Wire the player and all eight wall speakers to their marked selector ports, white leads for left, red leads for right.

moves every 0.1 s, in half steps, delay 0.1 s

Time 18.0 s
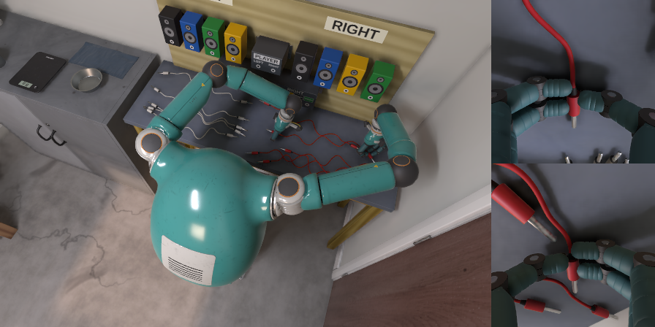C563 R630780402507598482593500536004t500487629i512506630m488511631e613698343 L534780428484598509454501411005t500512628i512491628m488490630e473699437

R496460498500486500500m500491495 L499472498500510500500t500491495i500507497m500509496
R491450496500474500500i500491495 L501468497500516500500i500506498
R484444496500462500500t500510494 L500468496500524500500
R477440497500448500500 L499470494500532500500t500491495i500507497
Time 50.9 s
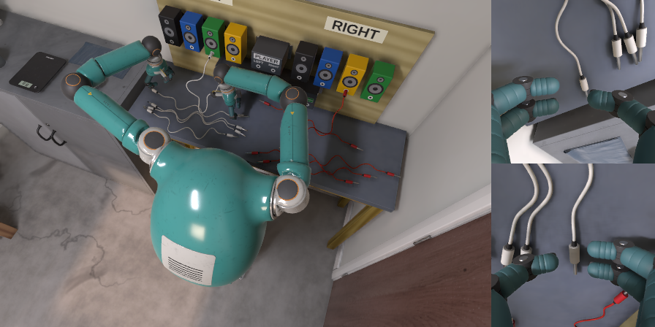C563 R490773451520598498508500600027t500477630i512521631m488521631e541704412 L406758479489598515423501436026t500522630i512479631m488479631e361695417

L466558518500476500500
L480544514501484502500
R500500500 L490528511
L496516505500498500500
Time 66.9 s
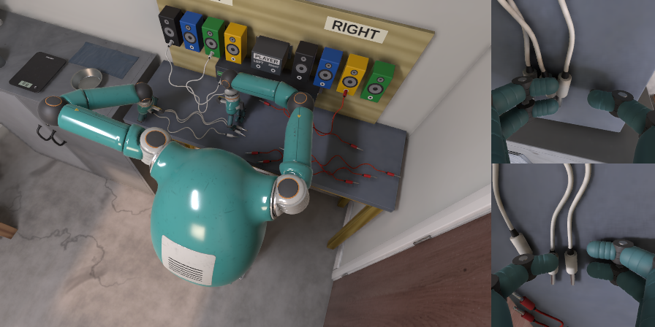C563 R491779437510597476540518590026t500477629i512521631m488521631e548711412 L391778455478592532458521411026t500522630i512479630m488478631e350695392

R510506524513478495500 L486506488495500503500
R511502526516476495500 L490504480489500504500e500506500
R508502525516474495500 L492502475487500505500e498506497
R507502524514478496500 L490500471489500504500
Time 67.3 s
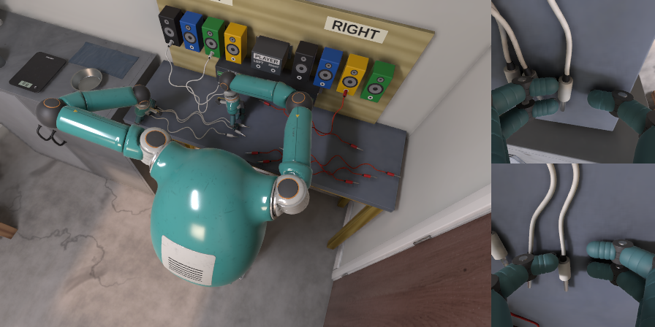C563 R493781442517598487526508596026t500477629i512521631m488521631e547710412 L388779452477593529458517411026t500522630i512479630m488478631e349695390

R504502511511486498500 L492500470489500504500
R505502501506492499500 L494496478490500503500
R506504494 L498486492485500495500
R504504491 L502478508478500487500
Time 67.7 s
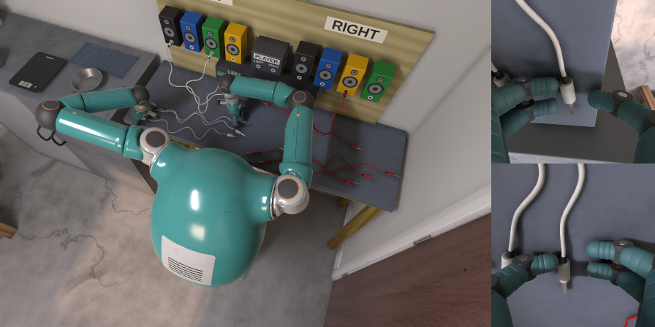C563 R494781446520598497514500599026t500477629i512521631m488521631e547708412 L386779446474594521457508410026t500522630i512479630m488478631e349695388

R502504492 L517480536475500482500
L533488564473500481500
L536496584472498484500
Ri500501501 L530502589474498488500
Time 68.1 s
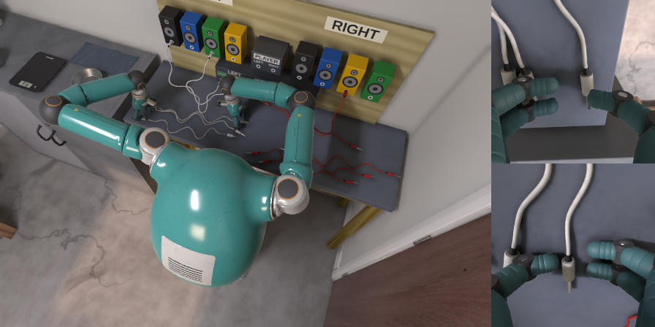C563 R495781444520598498514500599026t500477629i512521630m488521631e549708412 L390775453485599504457497410026t500522630i512479630m488478631e351696397

L521512571478498490500
L512518548482498492500
L505520525
L504518507502500499500
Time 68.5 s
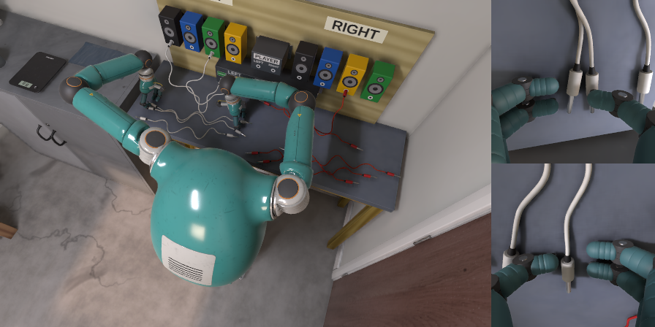C563 R495781444520598498514500599026t500477629i512520630m488521631e549708412 L395777468493599485458484411026t500522630i512479630m488478631e359698416

Ri500502502 L513510502506500499500
L520506507507500496500
L524506516511500496500
Ri500502502 L521506524515500494500
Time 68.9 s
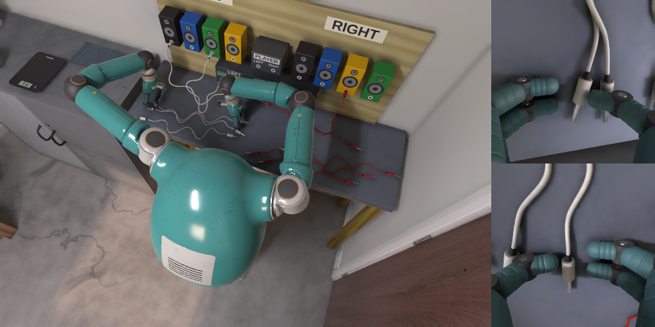C563 R495781444520598498514500599026t500477630i512521630m488521631e549708412 L398779469495599487457486411026t500522629i512479630m488478631e360698418

L517504529515500494500
L515504529513500495500
L511502522511500496500
L507498512508498498500
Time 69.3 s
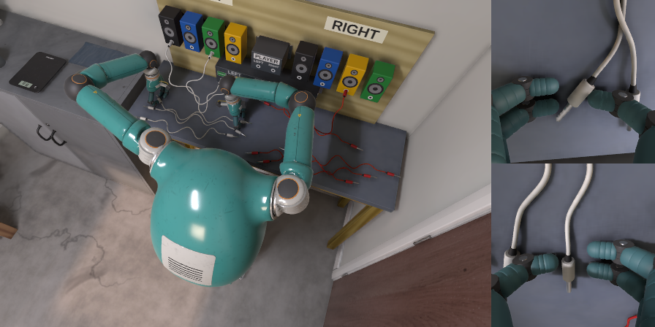C563 R495781444520598498514500599026t500477630i512521630m488521631e549708412 L402780475499600497457497410026t500522630i512479630m488479630e361699419

L501484502509496507500
L494470490509492515500
Ri500503502 L487468459508488518500
L483476429505488516500
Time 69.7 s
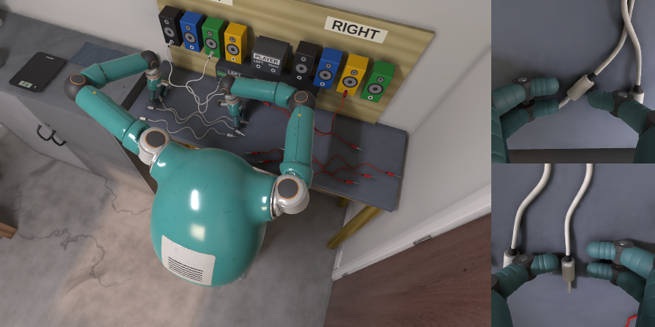C563 R495781444520598498514500599026t500477630i512521630m488521631e549708412 L403777476495600503460501408026t500522630i512479630m488479631e360698418

L481486425504488514500
Ri500503503 L485494439504490511500
L491498466501494506500
L498500489
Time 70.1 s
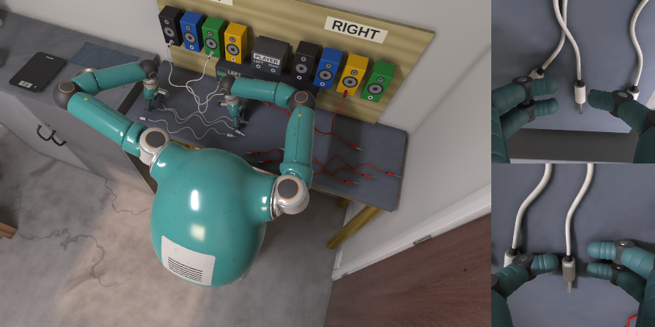C563 R495781444520598498514500599027t500477630i512521630m488521631e549708412 L398773461484598507468501405026t500522630i512479630m488479631e355696408

hold
hold
hold
hold
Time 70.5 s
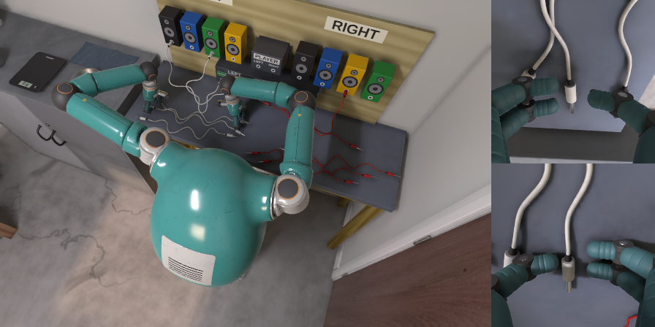C563 R495781444519598498514500599026t500477630i512521631m488521631e549708412 L398773460483598506469501405026t500522630i512479630m488479631e355696407

R502502496500502500500
R503500493500506500500
R505502492497506499500i500503502
R506504494497506499500
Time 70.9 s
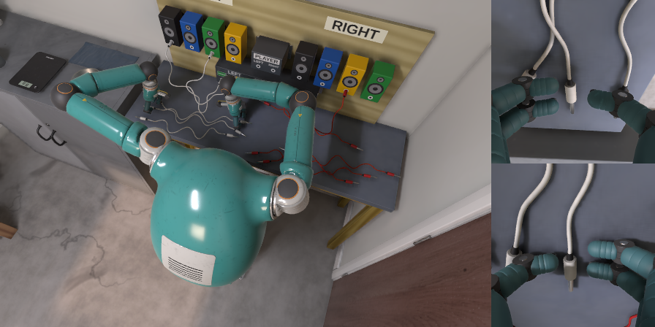C563 R495781444519598498515499599027t500477630i512522632m488521631e549708412 L398773460483598506469501405026t500522630i512479630m488479631e355696407

R504506495i500501501
hold
Ri500500501
hold
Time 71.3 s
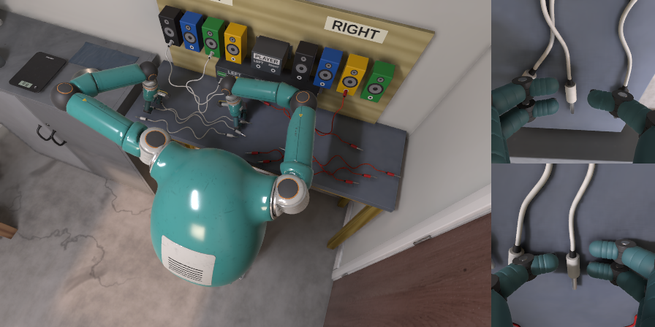C563 R496781443519598497518500598027t500477629i512523631m488521631e550708411 L398773460483598506469501405026t500522630i512479630m488479631e355696407

Ri500500501
hold
Ri500499500 L500502500
L496508500503494498500
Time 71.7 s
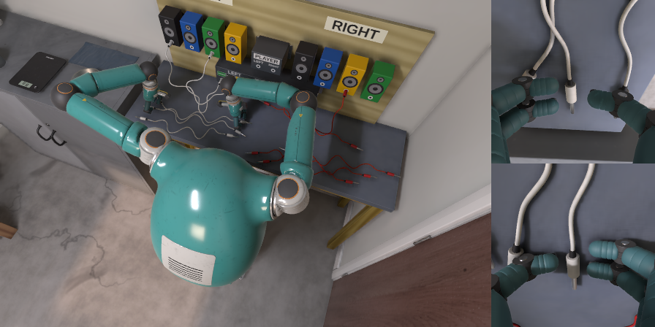C563 R496781443519598497518500598027t500477629i512523631m488521631e550708411 L398773460483598506469501405026t500522630i512479630m488479631e355696407

L491514501506490499500
L489520502509488499500
Ri500499501 L489526502508490498500
L492524498500494500500
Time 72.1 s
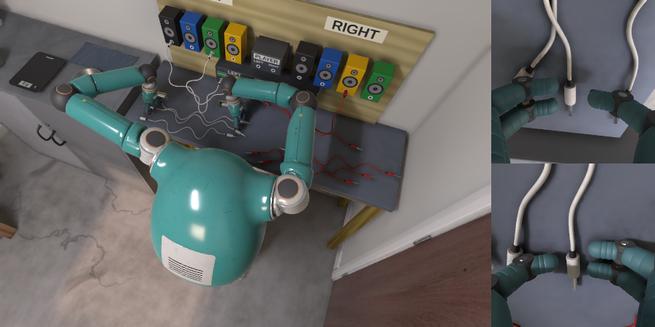C563 R496781443519598497518500598027t500477629i512522631m488521631e550708411 L397776460483598509475505403026t500522630i512479630m488479631e354696406

L496518493494498501500
Ri500499501 L499510494492500502500
L501506497494500501500
hold
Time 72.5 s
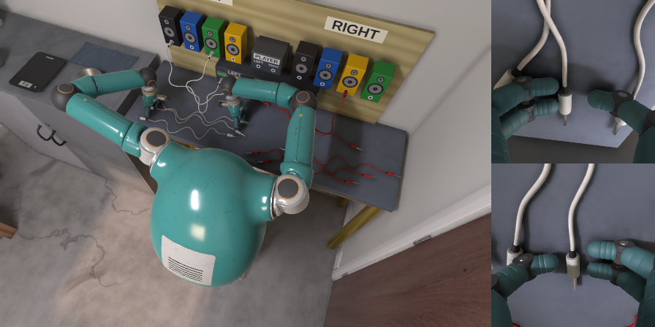C563 R496781443519598497518500598027t500477629i512521631m488521631e550708411 L395780459483598507478503403026t500522630i512479630m488479631e355696407

hold
Li500500502
Li500499502
Rt500504500i500495500m500496500 L499504498498500501500t500496500i500503502m500504500
Rt500505500m500495500 Lt500495500m500505500
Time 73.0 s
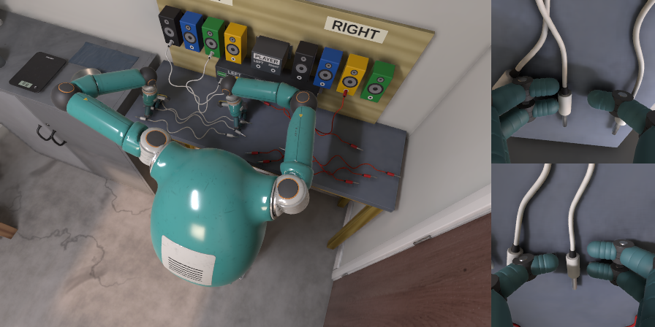C563 R496781443519598497518500598027t500477629i512521631m488521631e550708411 L396780459483598506478502403026t500522630i512479629m488479631e355696408

Ri500495500m500495500 Li500504501m500505500
Rt500504500i500495501m500495500 Lt500496500i500504501m500505500
Rt500503500i500496501m500495500 Li500504501m500505500
Rt500503500i500496501m500495500 Lt500497500i500504501m500505500
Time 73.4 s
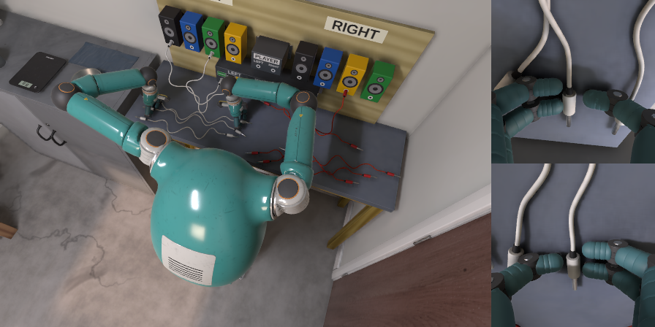C563 R496781443519598496518500598016t500482630i512516630m488516631e550708411 L396780459483598505478501402017t500518630i512483629m488484631e355696408

Rt500503500i500496501m500495500 Lt500497500m500505500
Rt500504500i500496501m500495500 Lt500497500i500503502m500505500
Rt500501500i500495501m500499500 Lt500496500i500503502m500505500
Rt500499499i500495500 Lt500501500i500503502m500500499
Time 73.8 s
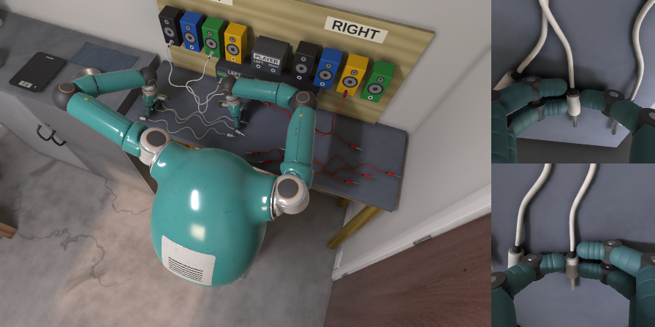C563 R496781443519598496518500598008t500485630i512511630m488511631e550708411 L396780459482598505478501402009t500514630i512487629m488489631e355696408

Ri500495500 Li500504501m500499499
Rt500504498i500499499m500496498 Li500504501
Rt500510495i500496497m500492496 L499504498i500504501
Rt500515492i500492495m500489494 Li500504501
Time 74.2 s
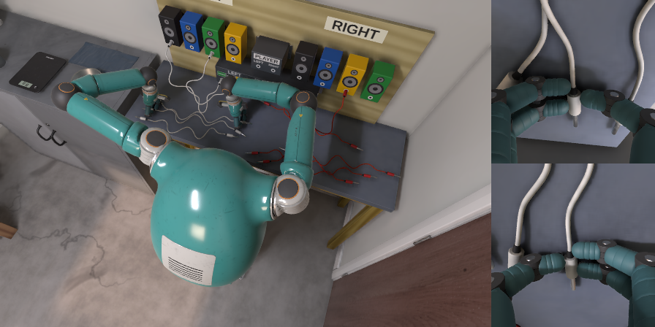C563 R496781443519598496518500598008t500484629i512507630m488510631e550708411 L396780459483598505478501402009t500515630i512490630m488489631e355696408

Rt500515491i500491494m500488493 Li500504501
Ri500490494 Lt500496498i500501500m500502499
Lt500491495i500504498m500506497
Rm500487493 Lt500486492i500508495m500510495
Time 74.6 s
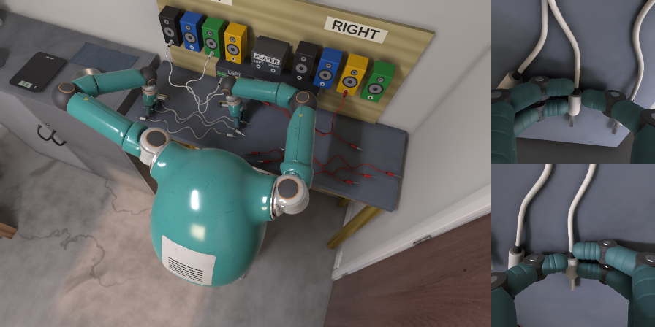C563 R496781443519598496518500598005t500487629i512507630m488510631e550708411 L396780459483598505478501402008t500516630i512493630m488489630e355696408

Lt500486491i500510495m500511494
R500496500 L499498498
R500490500 L499492498t500487492
R499482498t500511493i500493496m500489494 L500480500t500488493i500509495m500510495
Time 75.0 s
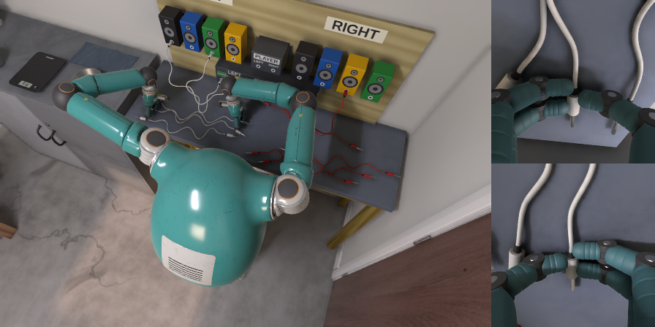C563 R496781442520598496518500598005t500487629i512507630m488510631e550708411 L395780459482598505478501402005t500513629i512493629m488489630e355696408

R497474495500498500500t500510494i500493497m500490495 L501468497t500490495i500507497m500508496
R496466489502494499500 L501458495500502500500m500509496
R495460484503490501500i500493496 L503448493500504500500
R493454481503486501500 L507438491500508500500t500490494
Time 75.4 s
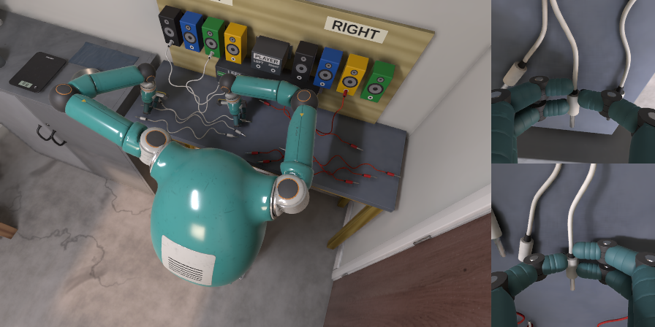C563 R495776441520598497516500599005t500487629i512508630m488510631e550705411 L396773458482598505477501403005t500512629i512492630m488489631e354696405

R490450480502480499500 L510432489500512500500
R486444476502472499500 L513424487498516501500
R484442472504466500500 L518418487498520501500
R480440470507460500500e500456488 L529414483500530500500t500488493i500510495m500510495
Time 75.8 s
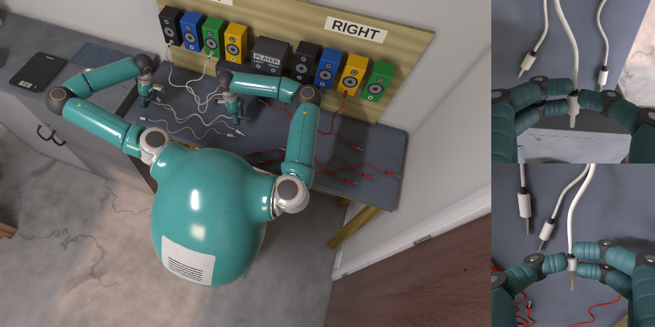C563 R493765437520598502500498600005t500487629i512508630m488510631e551698410 L397758456483598507469501405005t500513629i512492631m488489631e353694401

R476440472505454501500e502456487 L541416478500538500500t500487492i500511494m500511494
R474438480505450501500 L551426477498548501500t500486491i500512493m500513493
R474440492507448503500 L563438477497556499500
R476442510507448503500 L572450476499560498500
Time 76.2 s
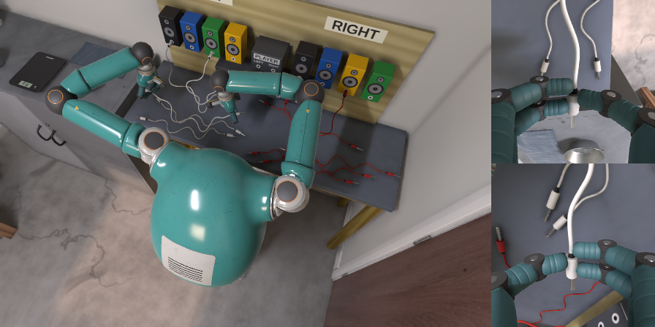C563 R488751432516598513467493594005t500487629i512508630m488510631e551690407 L406740451485598512443501418004t500512630i512493631m488489631e354694403

R481446523505448504500 L576460476500562500500
R490458538505448504500 L581464480500564500500t500487492i500510494m500512494
R496476549506450506500 L584464485497564499500t500488493m500511495
R504500554506452506500 L585464491497564499500t500489494i500508495m500510495e545478557
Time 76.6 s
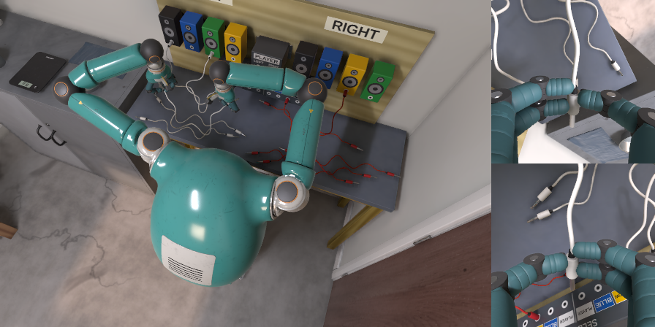C563 R483740436506597522433487573005t500487629i512508630m488510631e553687406 L422730446492598518412501453004t500512630i512493631m488489631e359692412

R509520550503456505500 L586466496500564500500
R511538542503462505500 L585464503500564500500i500509495
R510548536503468505500 L584466513499560498500
R509548532502474503500e520532502 L577468524499552498500
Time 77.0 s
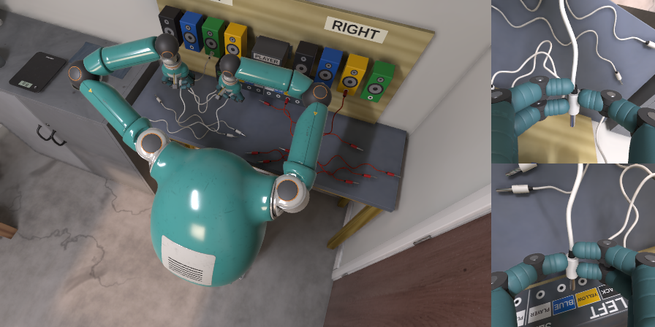C563 R485743447494597525414482547005t500487629i512508630m488510631e558694407 L441722444500598519400500501004t500512630i512493631m488489632e370687425

R509542527501480502500 L565472531499544498500
R508534521501486502500 L547480532500532500500
R506528518501492502500 L532488530502520499500
R504518514 L519492521
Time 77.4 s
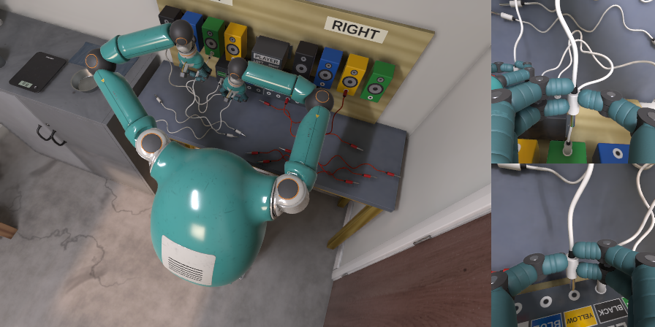C563 R486752453488596524408480533005t500487629i512508630m488510631e561701407 L456716450507598517406501534004t500512630i512492631m488489632e382685434

R501508509 L508496514
L501500506500500500500
R500502500
L500500500
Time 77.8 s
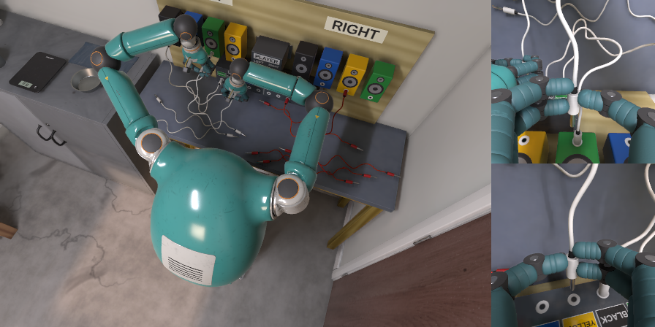C563 R487755455487596524407480531005t500487629i512508630m488510631e561703408 L459715454508598517407501538004t500512630i512492631m488489632e385685436

hold
R501500502
R504500507502498499500
R505500513
R507500519502498499500
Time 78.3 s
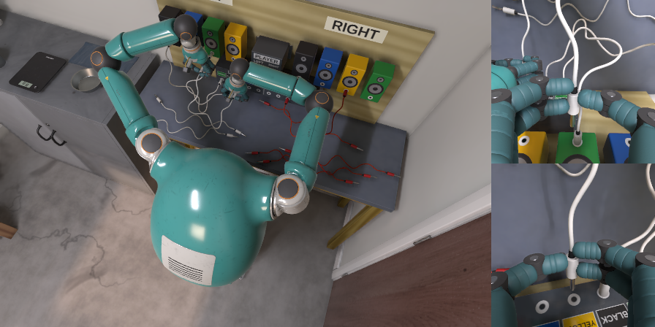C563 R487755456487596524407480531005t500487629i512508630m488510631e562703408 L459715454508598517407501538004t500512630i512492631m488489632e385685436

R509502523
R508502521500498500500
R506500518
R504498514
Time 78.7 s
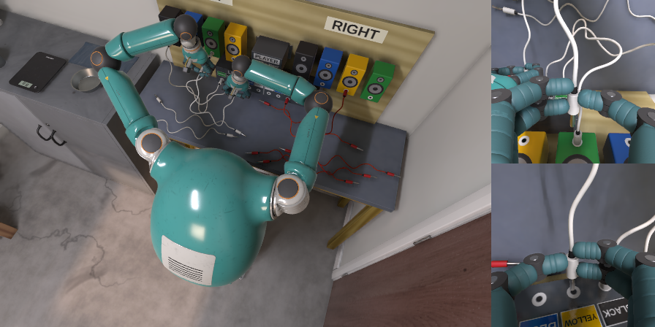C563 R489755460487596525407480529005t500487629i512508630m488510631e561704408 L459715454508598517407501537004t500512630i512492631m488489632e385685436

R503500510
hold
hold
hold
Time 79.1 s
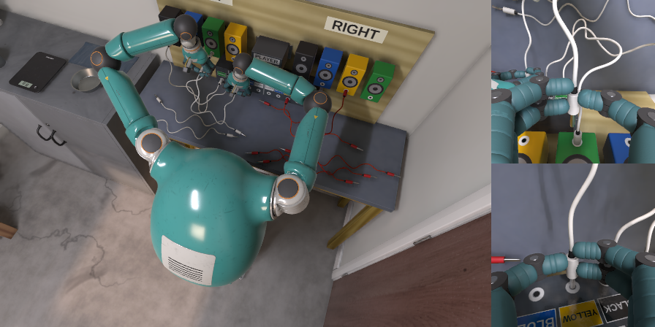C563 R490755463487596525406480529005t500487629i512508630m488510631e561704408 L459715454508598517407501537004t500512630i512492631m488489632e385685436

R503498505
R505498513
R507500519
R510500524
R510500529t500512493i500492495m500489494
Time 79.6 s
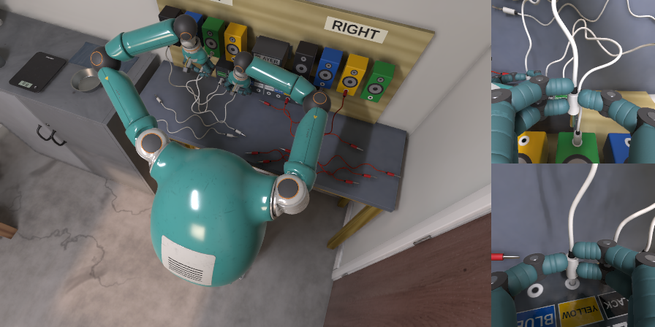C563 R490755465487596524406480529005t500487629i512507630m488510631e560704408 L459715453508598517407501537004t500512630i512492631m488489632e385685436

R511500531t500513492i500491495m500488493
R510500524t500515491i500490494m500487492
R508500518
R506500515
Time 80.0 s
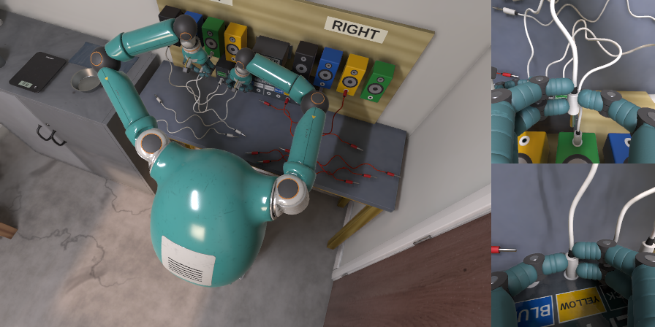C563 R492755468487596524406480529005t500487630i512507630m488510631e558705409 L459715453508598517407501537004t500512630i512492631m488489632e385685436

R506500510
R504500507
R502500503
R501500502
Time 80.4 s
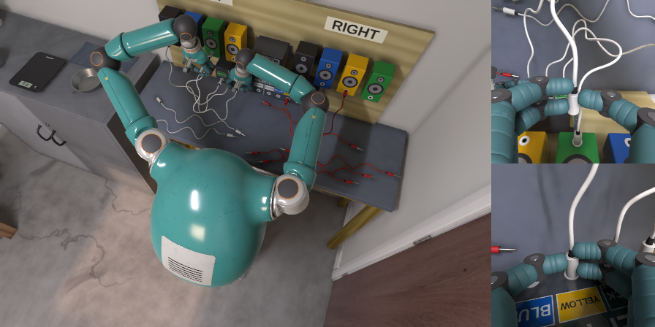C563 R492755468487596524406480529005t500487630i512507630m488510631e559705409 L459715453508598517407501537004t500512630i512492631m488489632e385685436

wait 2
Rt500513492i500492495m500489493
R501500502t500504497i500500498m500497497
Rt500495499i500510500m500507499
Rt500490501i500513501m500510500
R500496500t500489502i500513501m500512500
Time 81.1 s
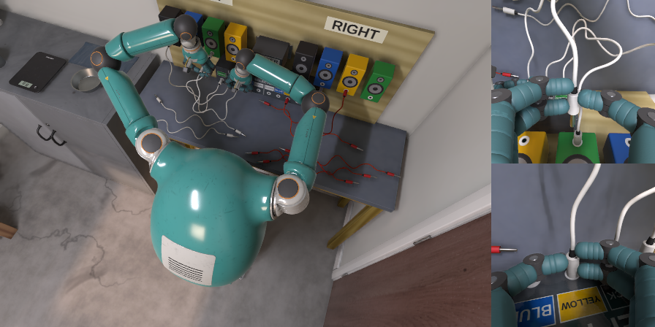C563 R492755468487596525407480529010t500486629i512512629m488512630e559705409 L459715454508598517407501537004t500512630i512492631m488489632e385685436

R500492496t500493501i500508501m500508500
R500484488t500498499i500503500m500503500
R498478480e508478493 L502500499
R493476465500502500500 L507500500
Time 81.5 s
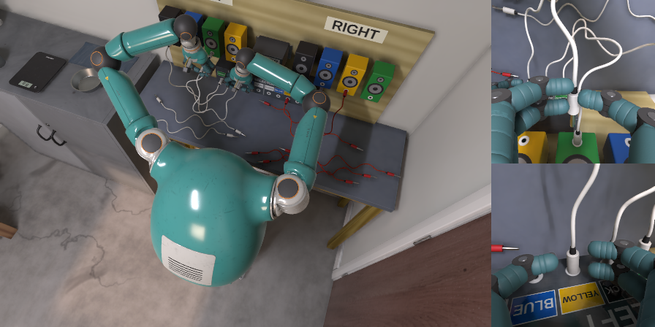C563 R492753467487596525406480529027t500477630i512521631m488521631e560704408 L459715454508598517407501537004t500512630i512492631m488489632e385685436

R490476448500504500500 L516502500
R491478426499508498500 L532506499
R494478411498514497500 L549508501
R503482398498518497500 L563510504
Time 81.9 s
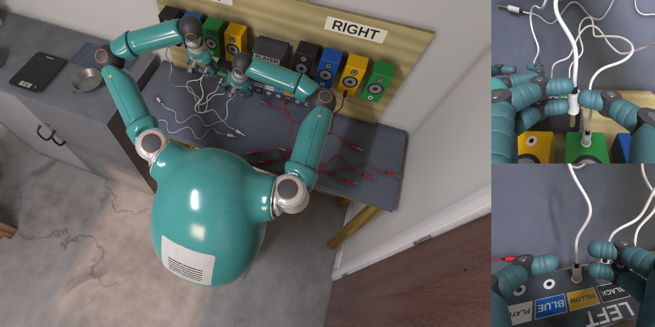C563 R490747453489596525408481534027t500477629i512521631m488521631e563699406 L464715454508598517407501537004t500512630i512492631m488489632e388684438

R512484391495522496500e524468481 L571512509
R527488389493524497500e530464475 L565512512
R543494393489526497500 L552508513e546496515
R559498400485526498500 L532506511e526492505
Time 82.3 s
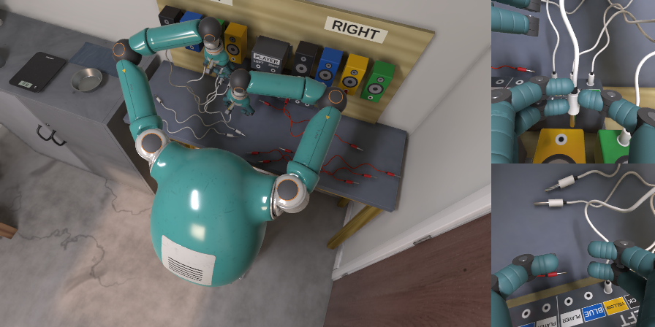C563 R494744430496597524414484549027t500477629i512521631m488521631e569692402 L478718455507598517407501537004t500512630i512492631m488489632e401684444

R569502408480526498500 L517504509e514498503
R580506420477526500500 L506502506
R593508433475526501500
R604510448477526500500
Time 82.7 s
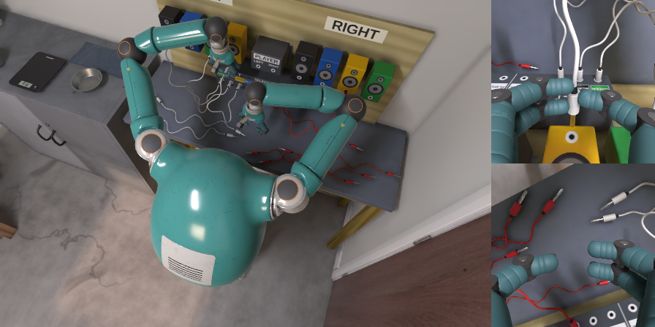C563 R510745410500599511426493567027t500477629i512521631m488521631e582690393 L482719457508598517407501537004t500512630i512492631m488489632e405683445

R608512459482524497500
R611514467487524494500
R613514470490524492500e567508405
R613514468492524491500e557500396
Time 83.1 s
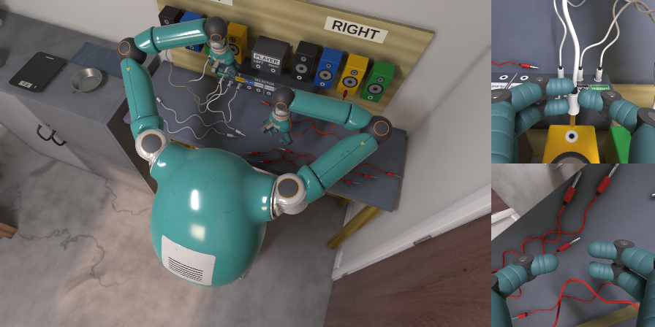C563 R534747401503600499440503580027t500477629i512521631m488521631e599694375 L482719457508598517407501537004t500512630i512492631m488489632e405683445

R611514460492524491500e550504392
R603512450495524491500
R596512443495524491500
R592510439501522490500
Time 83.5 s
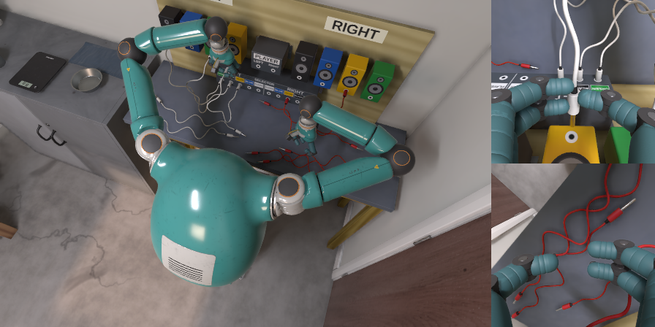C563 R558750391508599493456510589027t500477629i512521631m488521631e611695351 L482719457508598517407501537004t500512630i512492631m488489632e405683445

R584510441506520490500
R562506459507514491500
R538502478506510494500
R530502487507506496500
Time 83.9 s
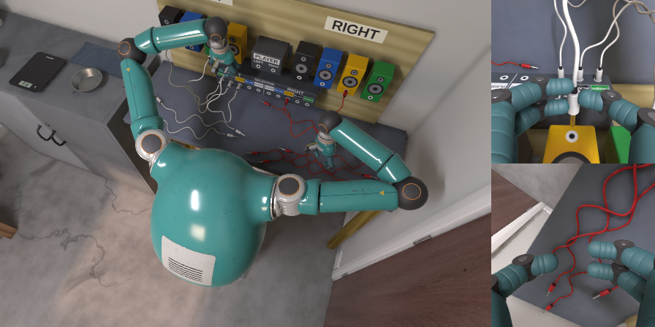C563 R574752380513599495468509594027t500477629i512521631m488521631e612694325 L482718457508598517407501537004t500512630i512492631m488489632e405683445

R529504490507506496500
R531504489507506496500
R532502488509506495500e478476448
R532500491509504495500e467458445
